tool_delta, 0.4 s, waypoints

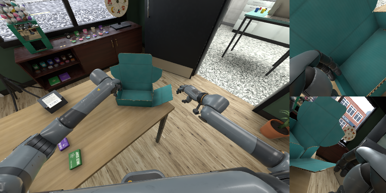R 233 524 435, -20 90 39, -39 -43 82, 44, tips 17 17 123, 26 77 124, 6 77 125, -15 77 121. L -184 544 490, -2 100 -5, -21 -6 -98, 44, tips 17 -16 123, 26 -77 124, 6 -76 124, -15 -78 121. Base. Head -6 50. Camera 642, 0 77 64, 100 0 0

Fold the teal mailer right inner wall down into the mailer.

R485507543495506489500t500500500i500500500m500500500r500500500 L498502512496501500504t500501501i500500500m500493503r500499500 B500500500
